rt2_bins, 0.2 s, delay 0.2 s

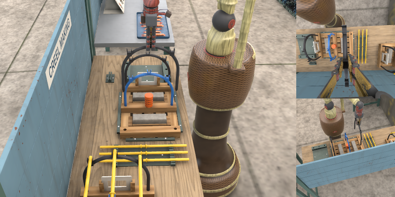R 455 282 546, 0 -2 -100, 0 100 -2, 15. Base. Camera 532 1703 1324, -4 -79 -61, -100 4 1

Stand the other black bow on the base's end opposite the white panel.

0 128 142 93 128 128 128 255 128 128 128
